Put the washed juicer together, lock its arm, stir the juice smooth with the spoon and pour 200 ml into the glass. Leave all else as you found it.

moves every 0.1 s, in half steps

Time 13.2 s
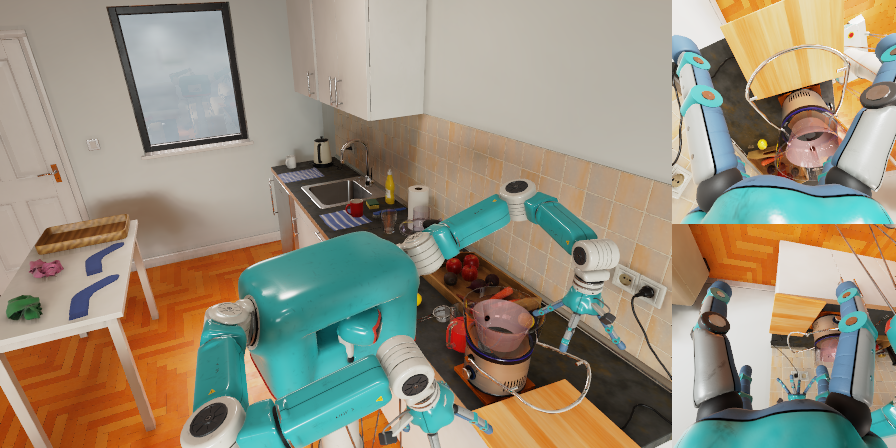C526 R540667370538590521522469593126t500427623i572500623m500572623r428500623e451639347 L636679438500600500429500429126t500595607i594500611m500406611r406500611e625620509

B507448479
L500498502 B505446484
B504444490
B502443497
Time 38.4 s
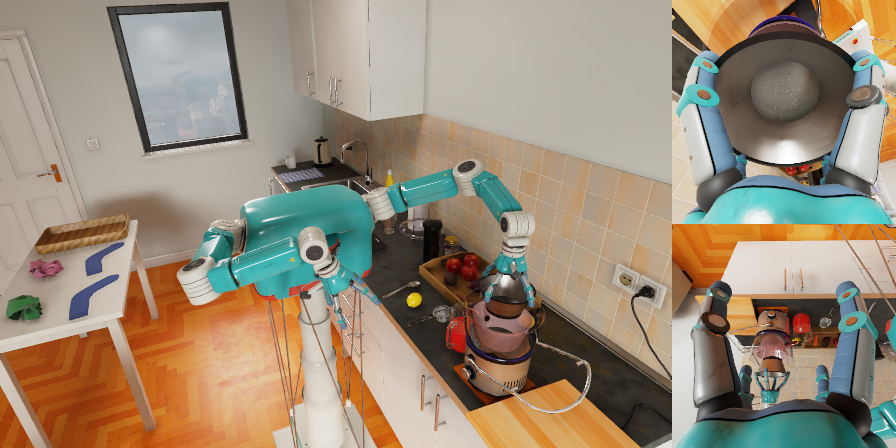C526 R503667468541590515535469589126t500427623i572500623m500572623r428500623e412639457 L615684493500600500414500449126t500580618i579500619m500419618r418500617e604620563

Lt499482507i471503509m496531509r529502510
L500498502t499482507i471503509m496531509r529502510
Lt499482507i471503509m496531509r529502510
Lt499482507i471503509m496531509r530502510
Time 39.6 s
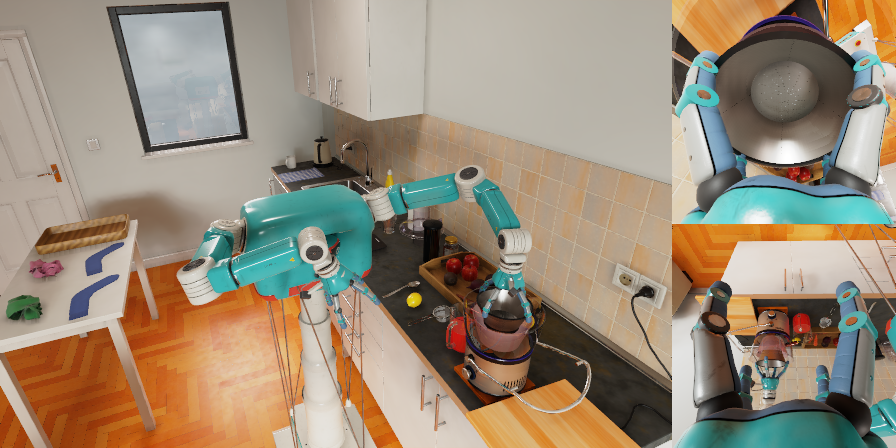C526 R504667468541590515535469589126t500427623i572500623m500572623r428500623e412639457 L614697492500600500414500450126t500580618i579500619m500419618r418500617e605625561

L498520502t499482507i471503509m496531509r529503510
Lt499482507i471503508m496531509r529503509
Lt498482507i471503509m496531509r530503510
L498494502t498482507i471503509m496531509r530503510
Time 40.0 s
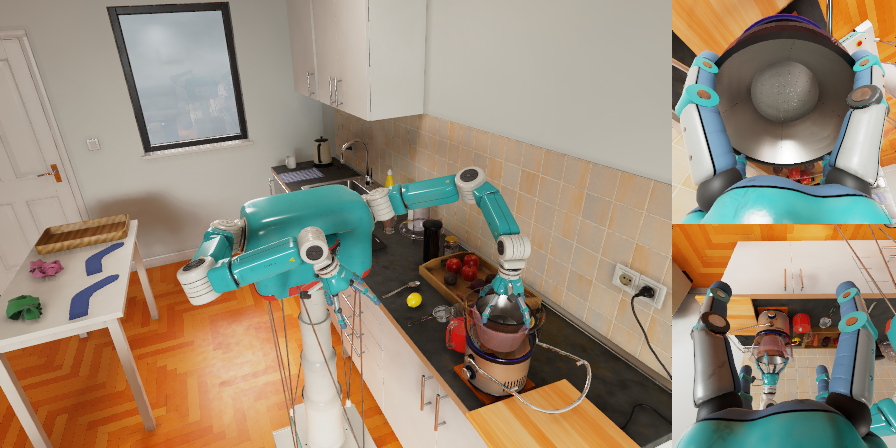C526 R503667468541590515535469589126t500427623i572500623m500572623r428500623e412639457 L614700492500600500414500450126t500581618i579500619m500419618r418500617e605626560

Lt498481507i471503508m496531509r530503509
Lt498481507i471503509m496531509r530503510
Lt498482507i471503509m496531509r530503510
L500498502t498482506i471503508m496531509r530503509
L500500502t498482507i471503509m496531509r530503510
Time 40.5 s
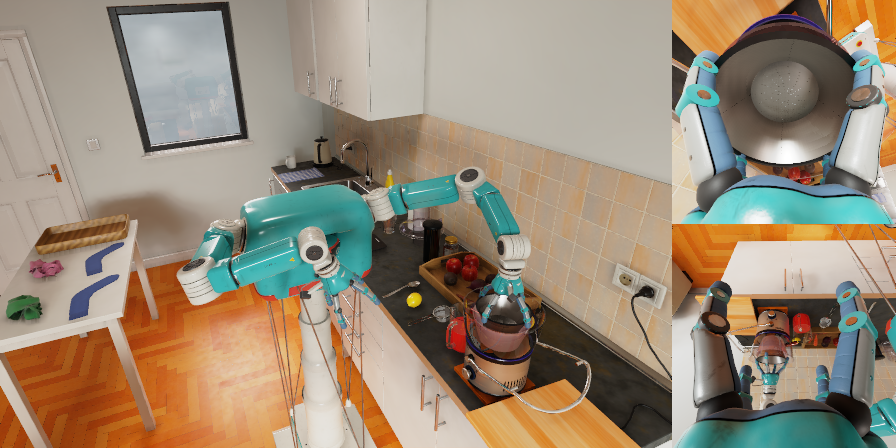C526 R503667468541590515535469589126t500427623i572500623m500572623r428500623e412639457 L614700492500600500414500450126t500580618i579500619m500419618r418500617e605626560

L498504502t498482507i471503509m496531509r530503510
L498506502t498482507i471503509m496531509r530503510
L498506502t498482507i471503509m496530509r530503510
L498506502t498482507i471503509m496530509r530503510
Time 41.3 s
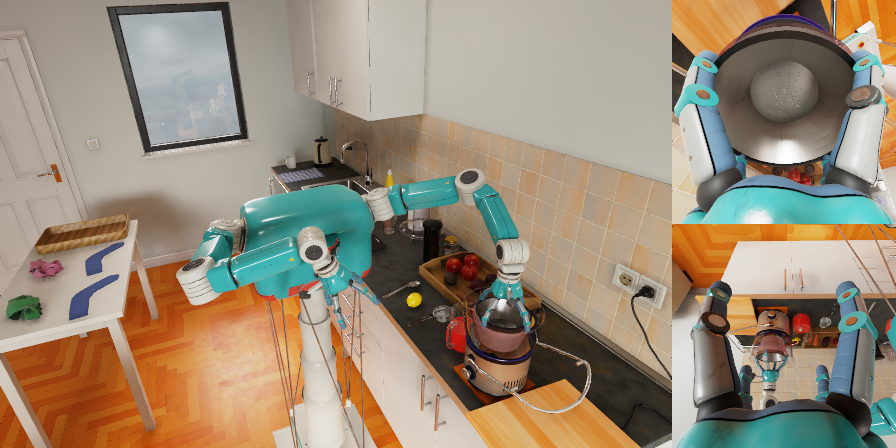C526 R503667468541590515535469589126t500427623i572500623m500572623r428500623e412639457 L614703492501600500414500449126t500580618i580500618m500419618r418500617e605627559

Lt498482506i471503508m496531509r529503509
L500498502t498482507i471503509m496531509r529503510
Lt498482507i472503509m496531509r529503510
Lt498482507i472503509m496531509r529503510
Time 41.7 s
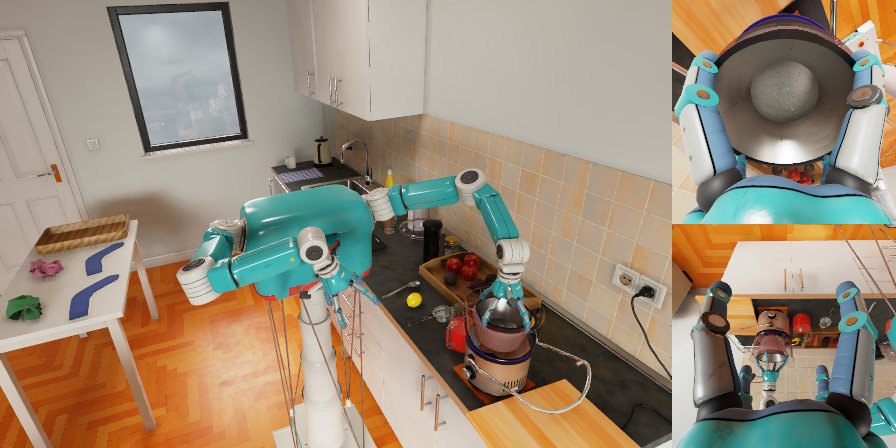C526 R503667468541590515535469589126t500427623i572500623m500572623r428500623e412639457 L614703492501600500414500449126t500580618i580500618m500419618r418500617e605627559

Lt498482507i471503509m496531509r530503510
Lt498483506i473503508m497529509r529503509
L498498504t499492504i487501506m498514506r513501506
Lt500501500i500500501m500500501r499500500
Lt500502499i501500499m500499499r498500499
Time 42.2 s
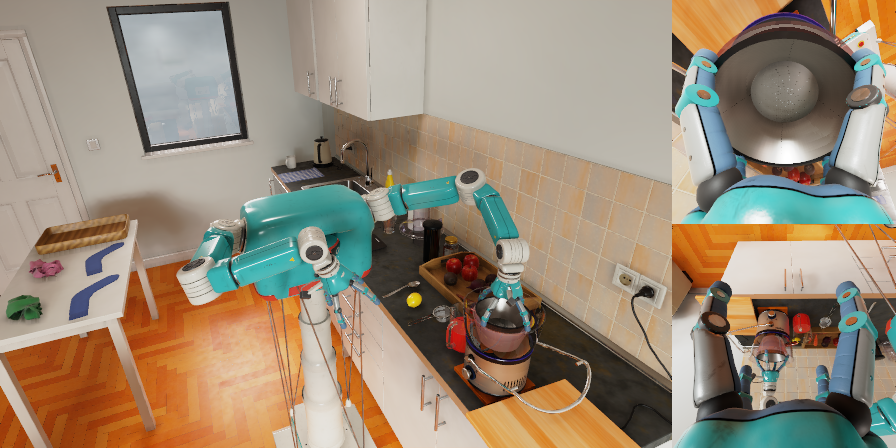C526 R503667468541590515535469589126t500427623i572500623m500572623r428500623e412639457 L614703492500600500414500449126t500582617i582500618m500417617r416500616e605627560

Lt500502498i502500498m500498498r498500498
Lt500503497i503500497m500497497r497500497
Lt500508494i508500494m500493495r493500495
Lr495500497
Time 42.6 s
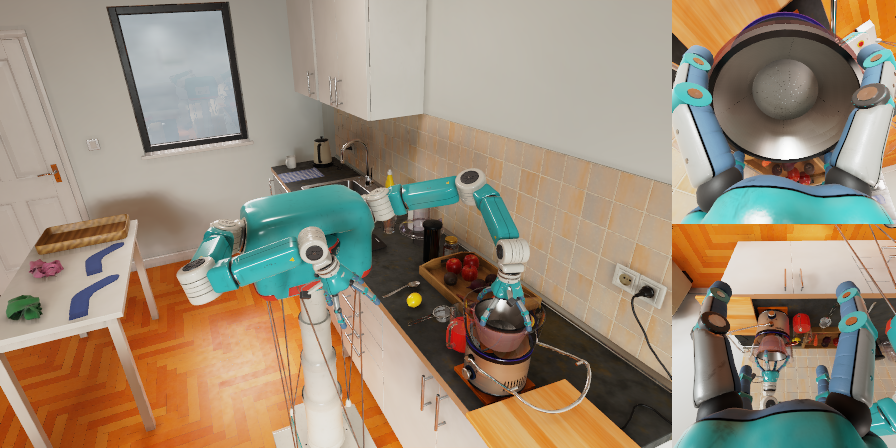C526 R503667468541590515535469589126t500427623i572500623m500572623r428500623e412639457 L614703492500600500414500449126t500588613i586500614m500413614r411500613e605627560

Lm500495497
Lt500501499i503500498
hold
L500488502
L500470502i502500499
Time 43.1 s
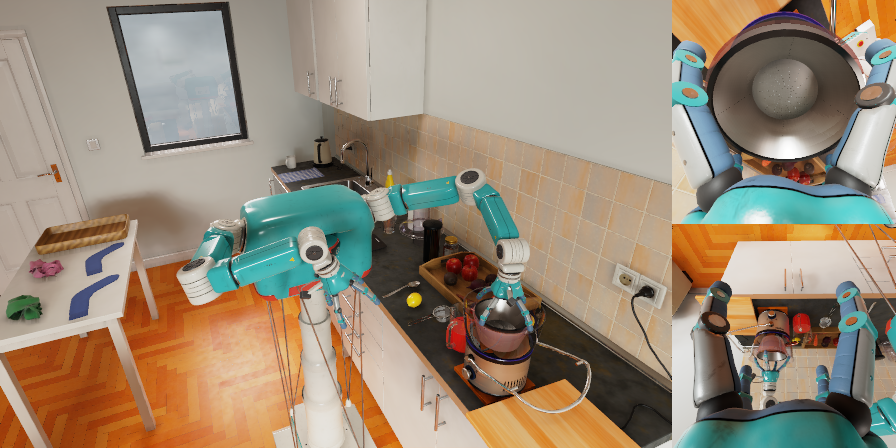C526 R503667468541590515535469589126t500427623i572500623m500572623r428500623e412639457 L614702492500600500414500449126t500590611i589500612m500410612r410500612e605627560

L498448500
L498428502
L498428502
L498444502
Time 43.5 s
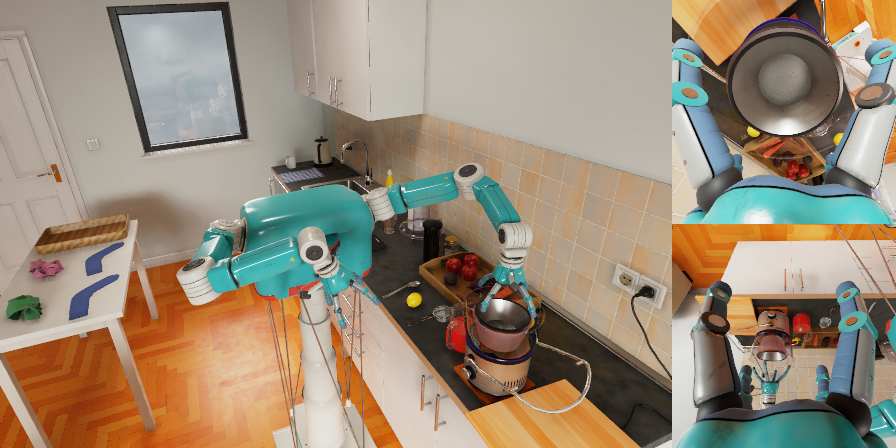C526 R503667468541590515535469589126t500427623i572500623m500572623r428500623e412639457 L614689492500600500414500449126t500590611i591500611m500410612r410500612e604622562

L500468502
L500484500
hold
L498498502
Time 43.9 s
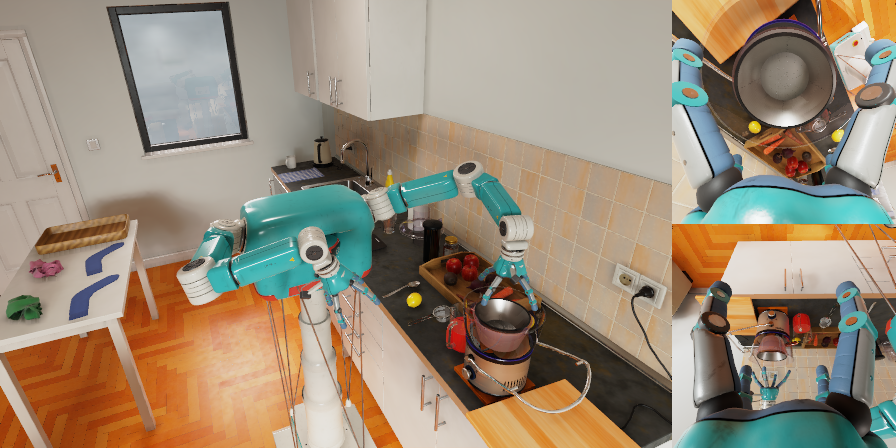C526 R503667468541590515535469589126t500427623i572500623m500572623r428500623e412639457 L614685492500600500414500449126t500590611i591500611m500410612r410500612e604621562

hold
B495500500
B483500502
B468500503
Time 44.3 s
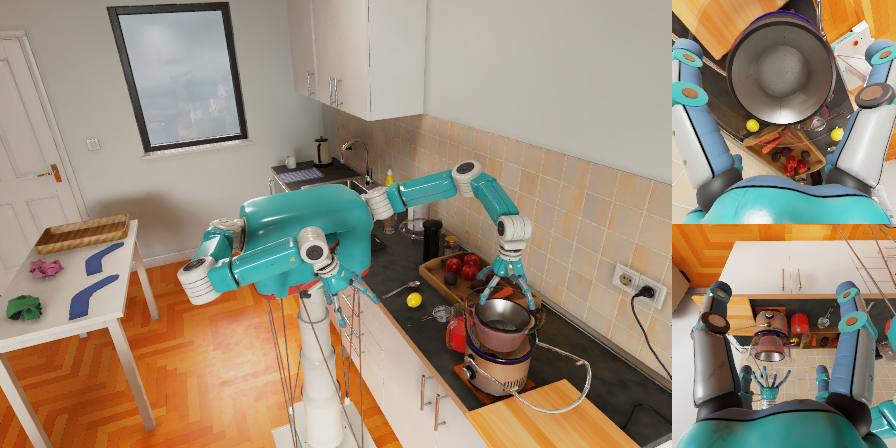C526 R503668472541590516534469589126t500427623i572500623m500572623r428500623e411639460 L613686496500600501415501448126t500590611i591500611m500410612r410500612e603621566

B456500502
B450501503
B450501504
B457500505
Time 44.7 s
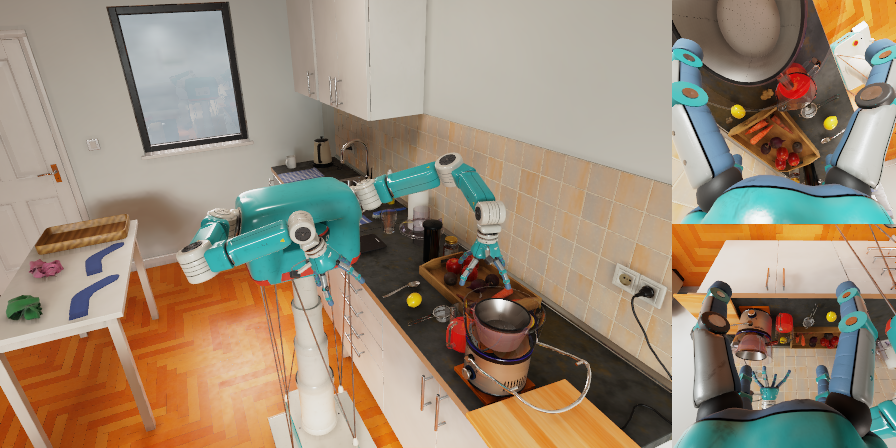C526 R494667494541590516534469589126t500427623i572500623m500572623r428500623e404639479 L605685519501600500415500448126t500590611i591500611m500410612r410500612e595621586

B469500506
B484500504
L502500496
hold
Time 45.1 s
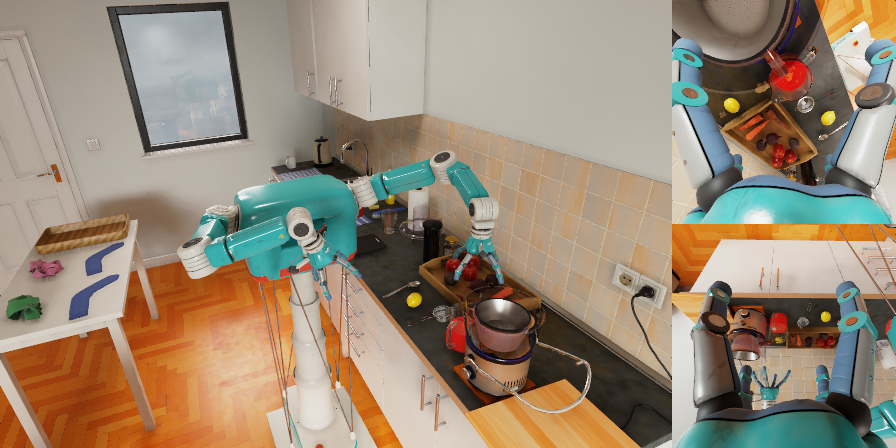C526 R493667499541590516533469589126t500427623i572500623m500572623r428500623e402639486 L604685525500600500415500447126t500590611i591500611m500410612r410500612e592621595

hold
hold
hold
hold
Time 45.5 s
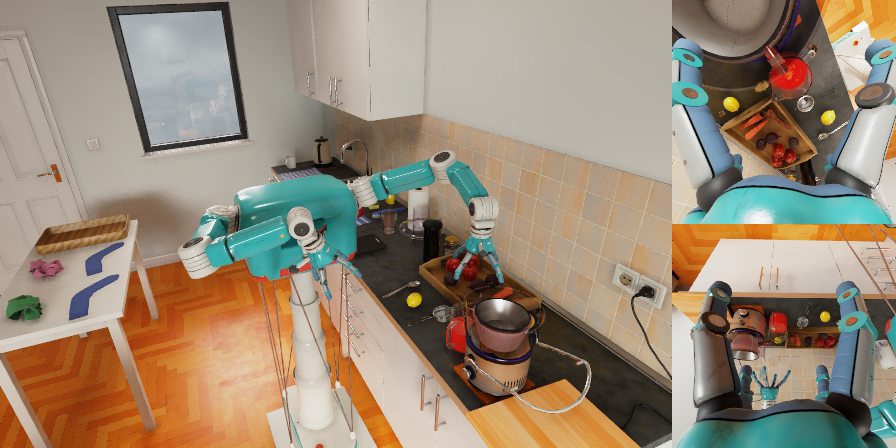C526 R493667500541590516533469589126t500427623i572500623m500572623r428500623e402639486 L604685526500600500415500447126t500590611i591500611m500410612r410500612e592621595

hold
hold
hold
L508496526500494500500t500499501i497500502m500503502r503500502
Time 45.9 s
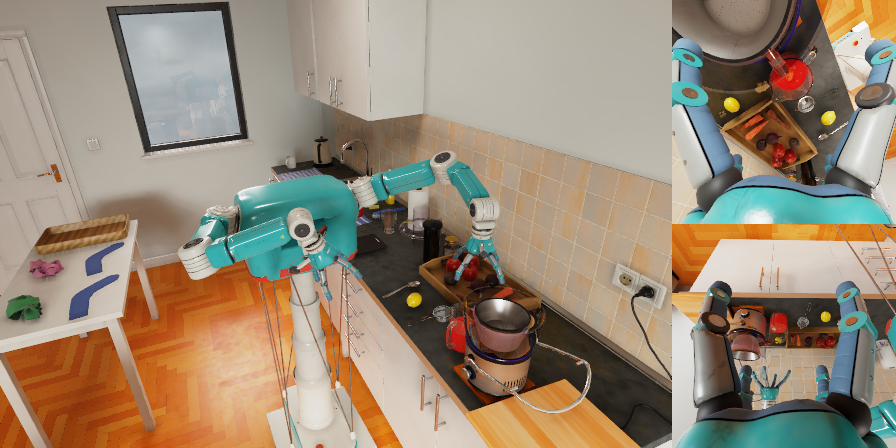C526 R494667499541590516533469589126t500427623i572500623m500572623r428500623e402639486 L604685526500600500416500446126t500590611i591500611m500410612r410500612e592621595

L517496547500488500500t500497503i496500503m500504503r504500503
L530498570500484500500t500497503
L539498590500478500500t500499501i496500503m500504503r504500503
L542496600500474500500t500493504i487500507m500514507r514500507
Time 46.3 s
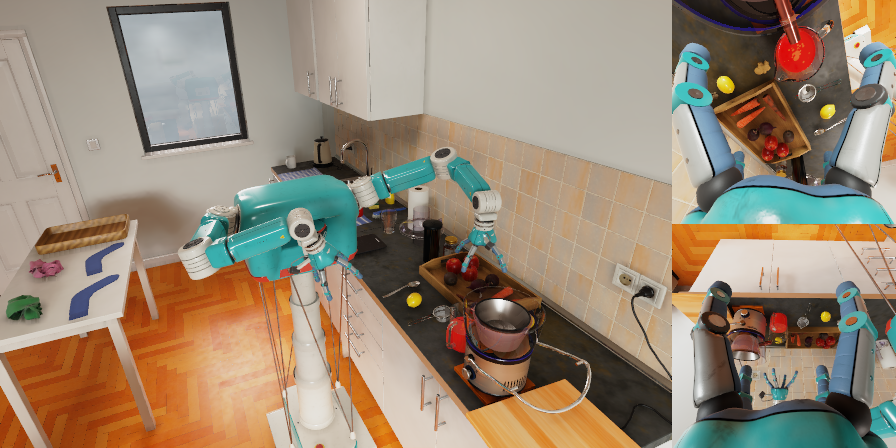C526 R494667499540590516533469589126t500427623i572500623m500572623r428500623e402639486 L611686542500600500424500435126t500587614i586500615m500414615r415500615e595621609

L540496600500474500500t500499501i499500500m500500499r499500500
L540498600500476500500i503500498m500497498r497500498
L542498600500476500500
L542498600500476500500
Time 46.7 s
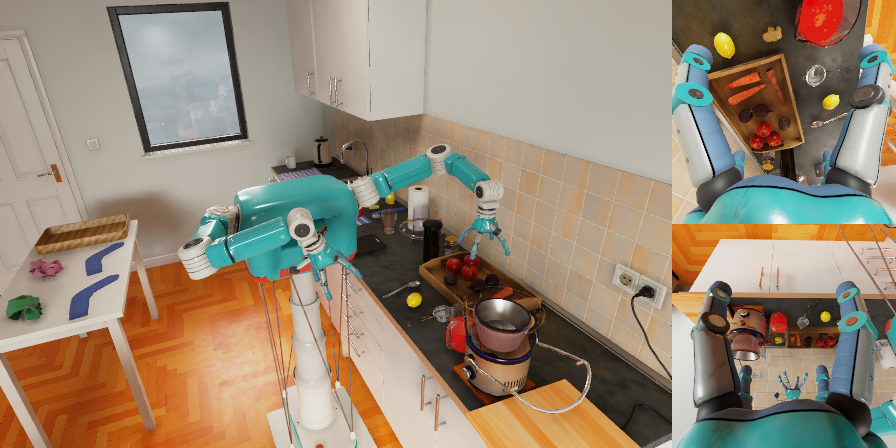C526 R494667499540590516533469589126t500427623i572500623m500572623r428500623e402639486 L620686564500600500438500421126t500586615i586500615m500414615r414500615e595624628

L542498600500476500500
L540498598502476500500
L540498598502474500500
L540498598500474500500
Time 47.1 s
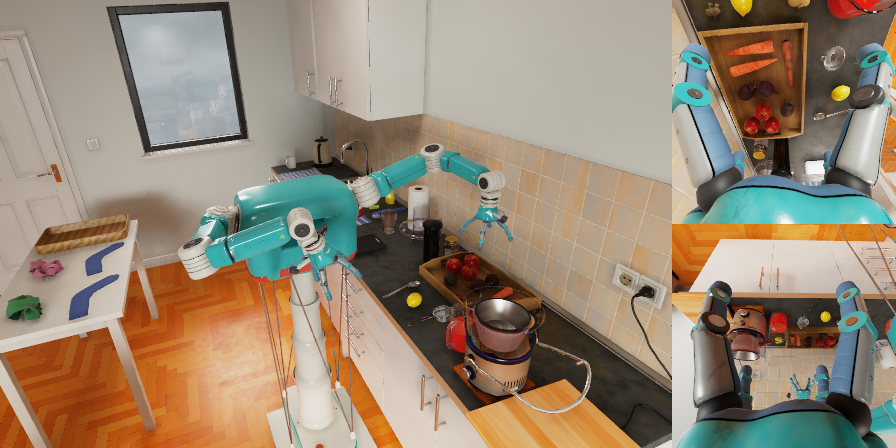C526 R494667499541590516533469589126t500427623i572500623m500572623r428500623e402639486 L629686585500600500454500411126t500586615i587500614m500414614r414500614e591627644

L540498600500476500500
L542498600500476500500e479520551
L540498598500476500500
L540500596500476500500
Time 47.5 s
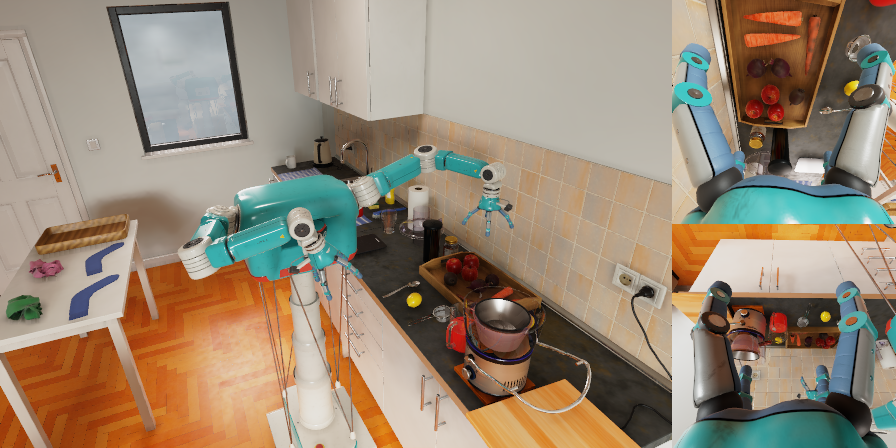C526 R494667499541590516533469589126t500427623i572500623m500572623r428500623e402639486 L638686606500600499472499404126t500586615i587500614m500414614r414500614e587631656

L540500594502476500500
L531498576500480500500
L521496553500486498500
L510498529
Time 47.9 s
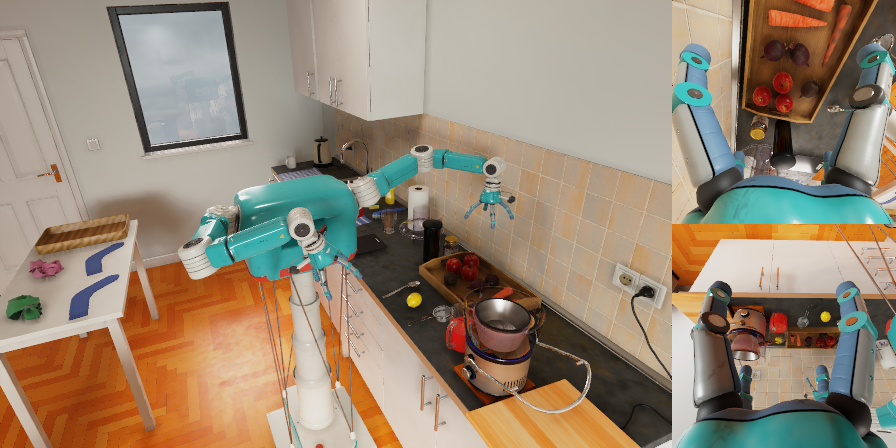C526 R494667499541590516533469589126t500427623i572500623m500572623r428500623e402639486 L644686621500600500485500401126t500586615i587500614m500414614r414500614e584632660

L503498510500498500500
hold
hold
hold
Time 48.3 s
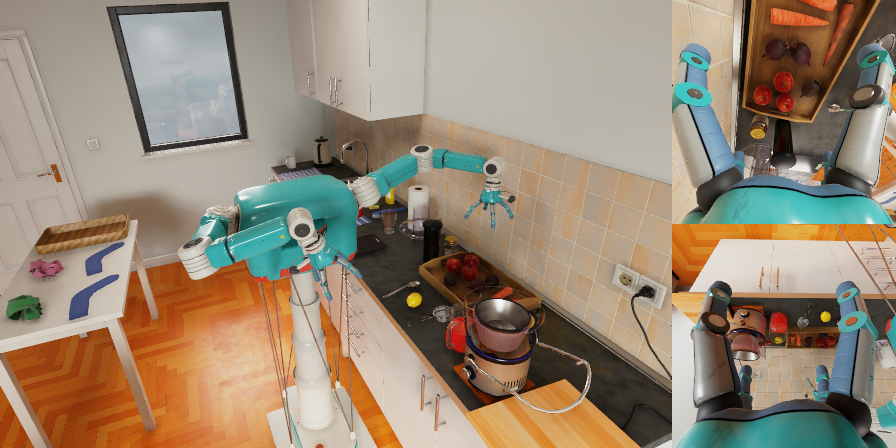C526 R494667499541590516533469589126t500427623i572500623m500572623r428500623e402639486 L644687622500600499485499401126t500586615i587500614m500414614r414500614e583632661

hold
B498500500
B491500500
B482500500
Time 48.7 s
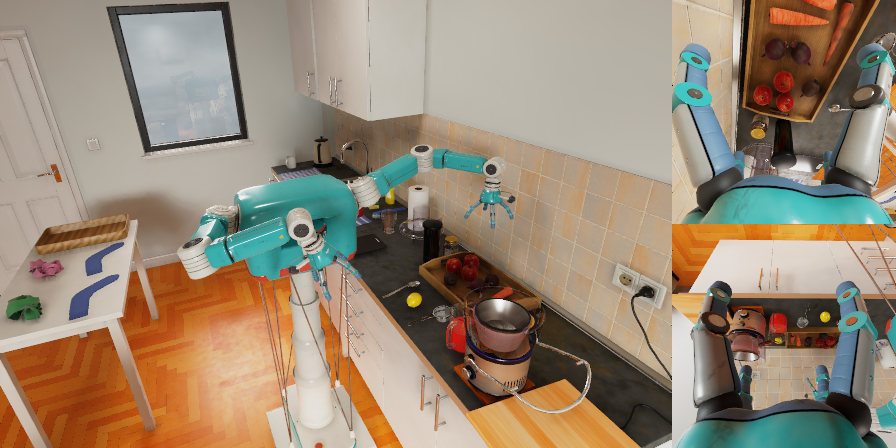C526 R492668501540590516533469589126t500427623i572500623m500572623r428500623e401639488 L643687622500600500484500401126t500586615i587500614m500414614r414500614e583632662

L496496508 B473500502
B464499503
B456499503
B449499502
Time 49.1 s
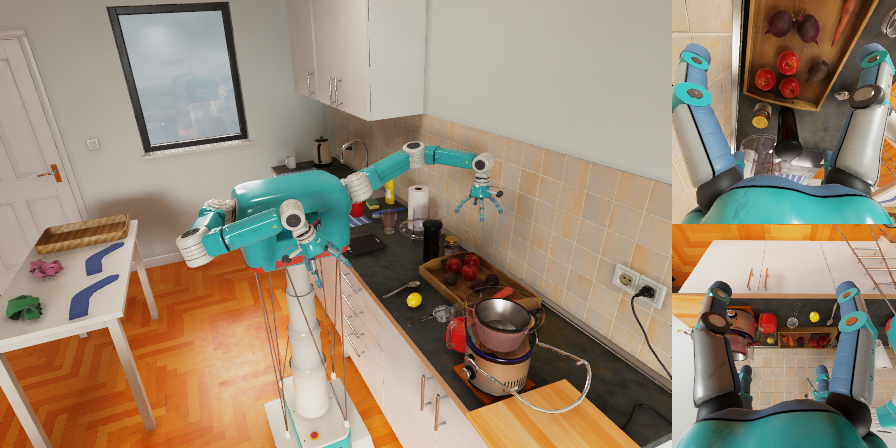C526 R486667517541590516533469589126t500427623i572500623m500572623r428500623e395639503 L637687639500600500484500401126t500586615i587500614m500414614r414500614e578632676

B443499502
B439499501
B435499499
B433499498
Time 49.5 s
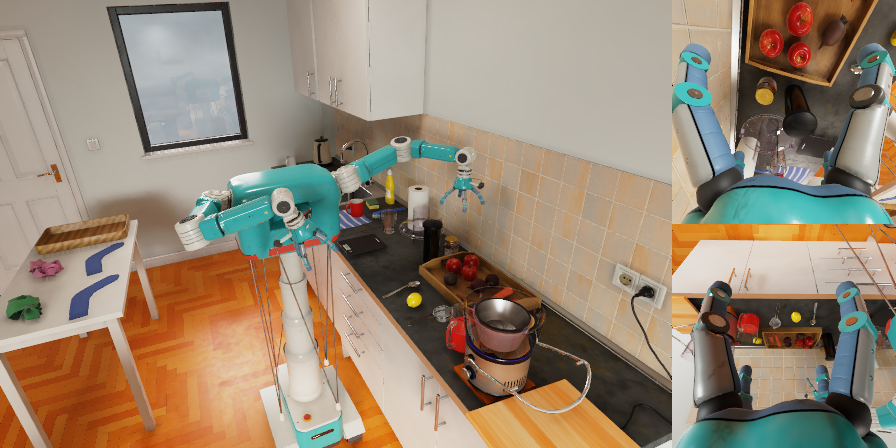C526 R475667543541590516533469589126t500427623i572500623m500572623r428500623e385639527 L626687665500600500484499401126t500586615i587500614m500414614r414500614e567632701

B432499498
B433500497
B435500496
B439500496
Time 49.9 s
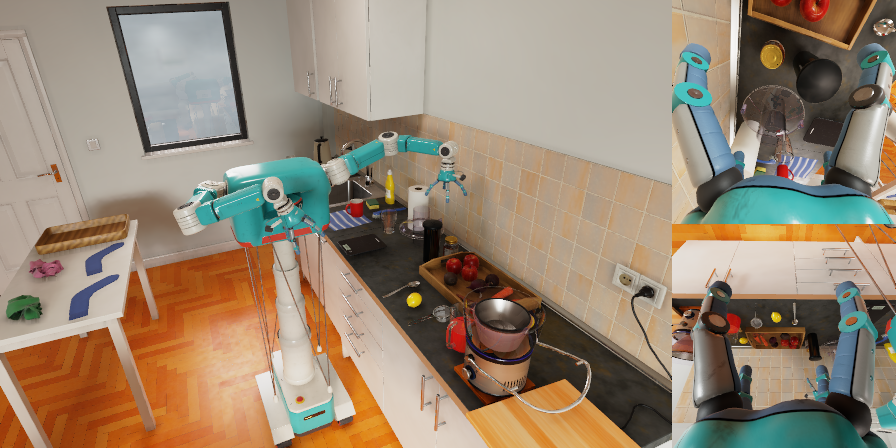C526 R464667570541590516533469589126t500427623i572500623m500572623r428500623e374639554 L615687692500600499484499401126t500586615i587500614m500414614r414500614e557632728

B444500496
B450500495
B458500495
B466500496
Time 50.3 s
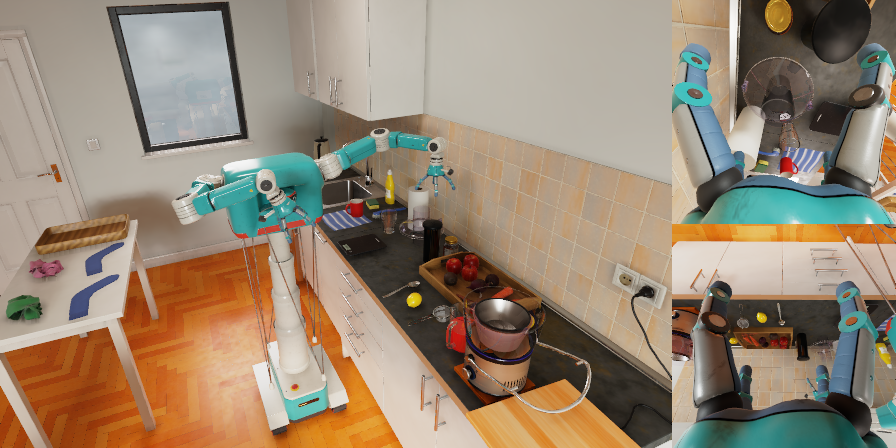C526 R456667589541590516534469589126t500427623i572500623m500572623r428500623e366639575 L608686710500600499484499401126t500586615i587500614m500414614r414500614e549632748

B474500498
B484500498
hold
hold
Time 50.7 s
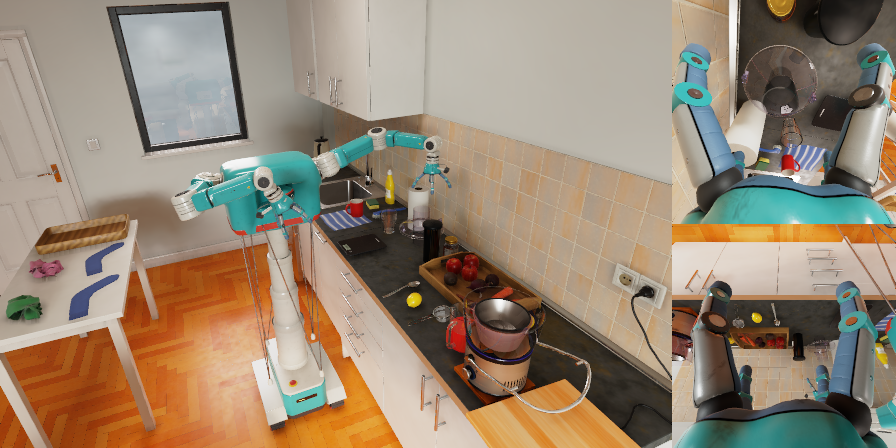C526 R454667595541590515534469589126t500427623i572500623m500572623r428500623e362639582 L606686715500600499483499401126t500586615i587500614m500414614r414500614e546632754

hold
hold
hold
hold
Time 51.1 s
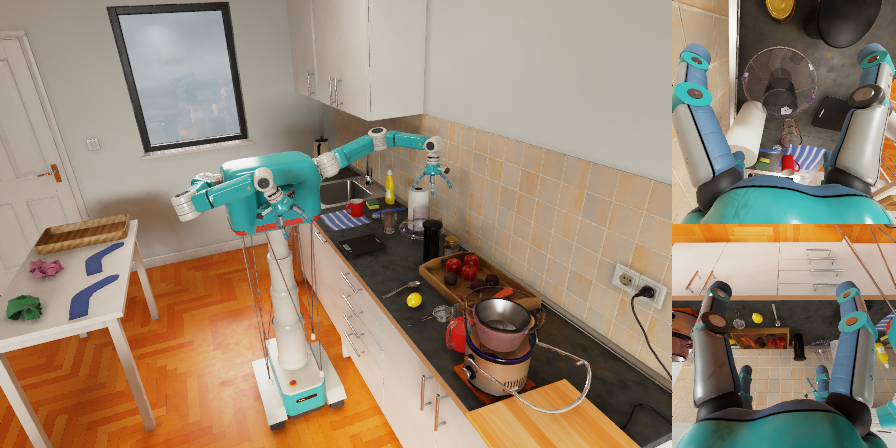C526 R453667595541590516534469589126t500427623i572500623m500572623r428500623e362639583 L606686714500600499483499401126t500586615i587500614m500414614r414500614e546632754

hold
hold
L496506508500486500500t500491506i492500505m500508505r508500505 B500500500
L491518519500472500500t500487508i489500508m500511508r511500508
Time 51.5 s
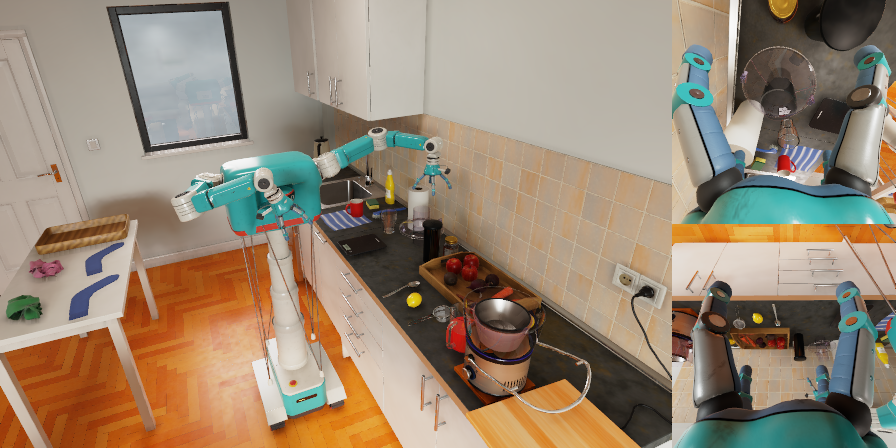C526 R454667594541590516534469589126t500427623i572500623m500572623r428500623e362639583 L606688714500600500490500400126t500582618i583500616m500417617r417500617e546632754

L488530527500456500500t500487507i489500507m500511507r511500507
L486538531500442500500t500490504i488500505m500512505r512500505
L486542533502436500500t500493502i490500503m500508503r508500503e485512523
L484544535502434500500t500495500i496500501m500504501r504500501
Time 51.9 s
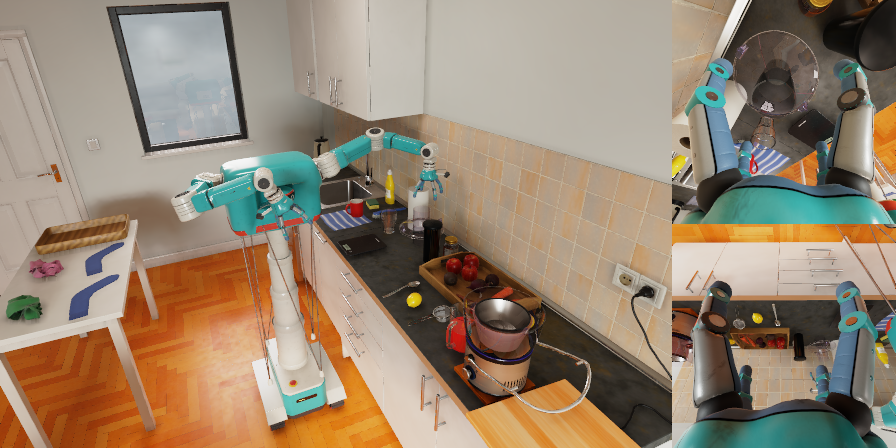C526 R454667594541590516534469589126t500427623i572500623m500572623r428500623e362639583 L602697721500600500533500406126t500569624i570500623m500429623r429500623e543633759

L484544535500434500500t500499500i498500501m500502501r502500501
L484544535500436500500t500503500i489500503m500511503r511500503
L486552531500442500500t500502500i496500500m500504500r504500500
L489560525500452500500t500496501i494500501m500506501r506500501
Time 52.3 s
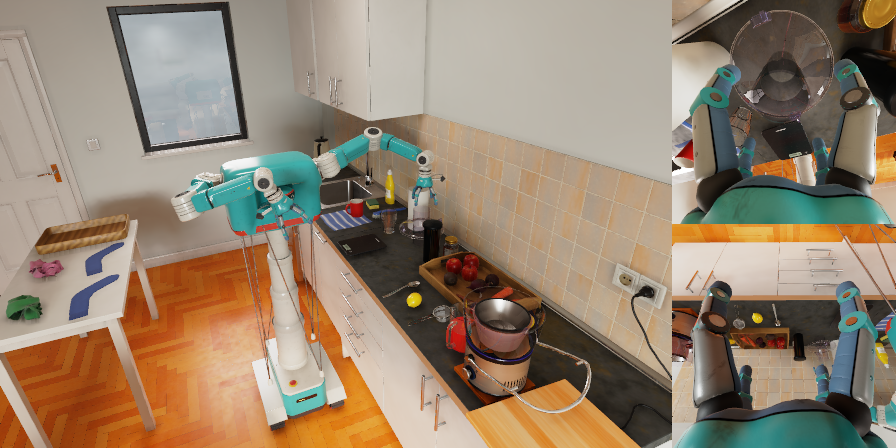C526 R454667594541590516534469589126t500427623i572500623m500572623r428500623e362639583 L599708728500600500572500430120t500570623i564500624m500436624r436500624e540634762

L495562514500472500500t500485503i484500503m500516503r516500503
L498562506t500498500i499500500m500501500r501500500e519490477
L500562502t500494501i490500501m500511501r511500501e526482464
L502560500502500498500t500506498i510500497m500490497r490500497e528482458
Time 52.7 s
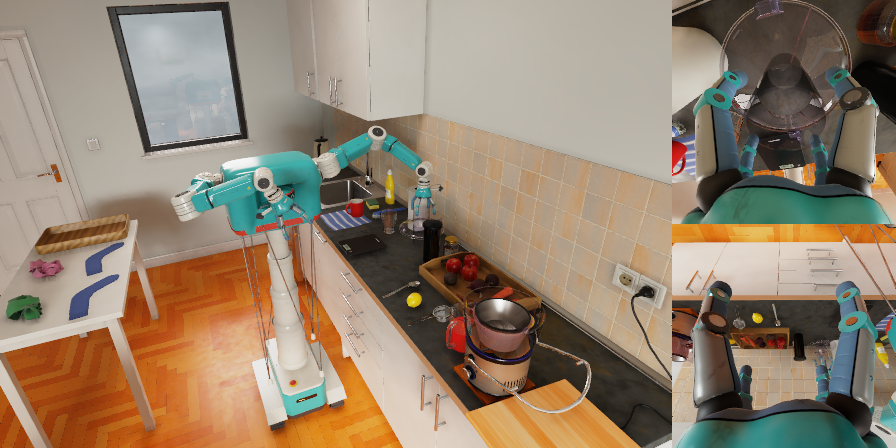C526 R454667594541590516534469589126t500427623i572500623m500572623r428500623e362639583 L598723729500600500577500436104t500562625i556500626m500444626r444500626e543632758

L502548500e526492462
L500534500500500500500e518494471
L498516502e511498483
Le502498496
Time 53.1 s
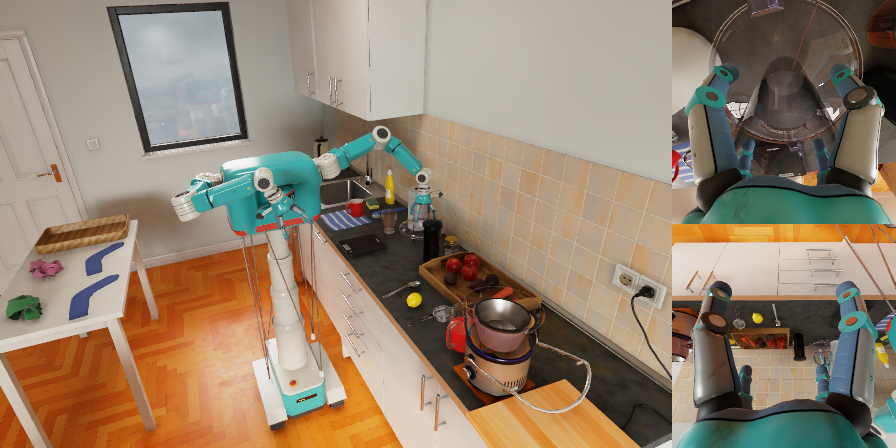C526 R454667594541590516534469589126t500427623i572500623m500572623r428500623e362639583 L598729729500600501577501436119t500567623i566500623m500434623r434500623e548630752

hold
Li501500500
Lt500494500i496500500m500504500r504500500
Lt500487500i488500500m500511500r511500500
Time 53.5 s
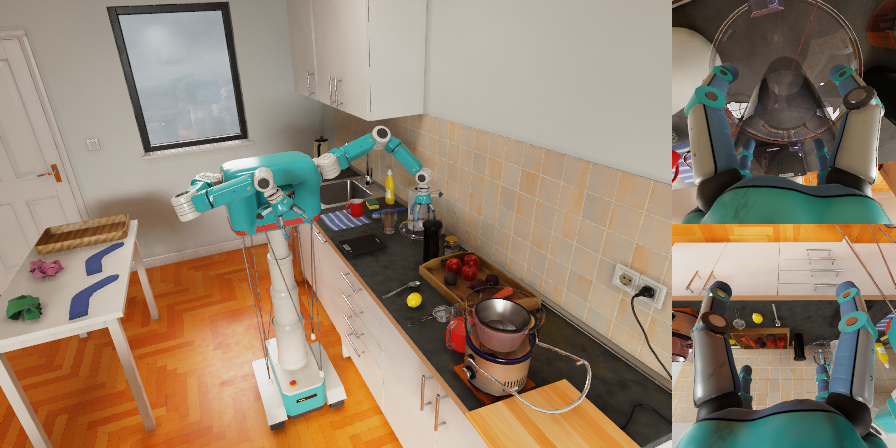C526 R454667594541590516534469589126t500427623i572500623m500572623r428500623e362639583 L598729729500600500577500436114t500563624i564500623m500436623r436500623e547630752

Li488500500m500511500r511500500
Lt500492500i489500500m500511500r511500500
Lt500496500i488500500m500511500r511500500
Lt500496500i488500500m500511500r506500500
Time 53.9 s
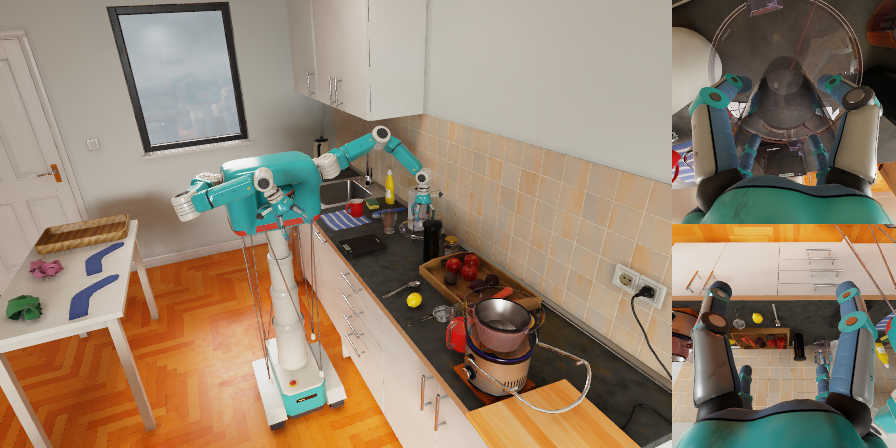C526 R454667594541590516534469589126t500427623i572500623m500572623r428500623e362639583 L598729729500600500577500436090t500553624i549500623m500449623r447500623e547630752

Lt500495500i488500500m500501500r498500500
Lt500493500i494500500m500498500
Lt500492500i501500500
Lt500503500i499500500m500502500r502500500
